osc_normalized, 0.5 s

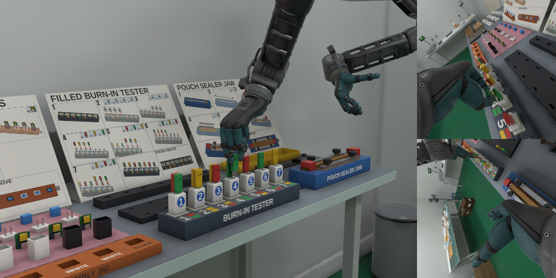R -13 -21 257, -84 54 2, 38 62 -68, 96, tips 15 -12 123, 21 106 124, 4 106 125, -13 107 122. L 227 428 136, 1 0 -100, -38 -93 0, 5, tips 15 -32 124, 16 -60 125, 7 -45 62, -10 -43 56. Base. Camera -150 1523 391, 37 -91 -18, -93 -37 0

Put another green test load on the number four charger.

[0.000, 0.000, 0.000, 0.000, 0.000, 0.000, -1.00, 0.000, 0.000, 0.000, 0.000, 0.000, 0.000, 0.000, 0.000, 0.000, 0.000, 0.000, 0.000, 0.029, -0.020, -0.045, -0.016, -0.035, 0.028, 1.00, 0.000, 0.000, 0.000, 0.000, 0.000, 0.000, 0.000, 0.000, 0.000, 0.000, 0.000, 0.000, 0.000, 0.000, 0.000]
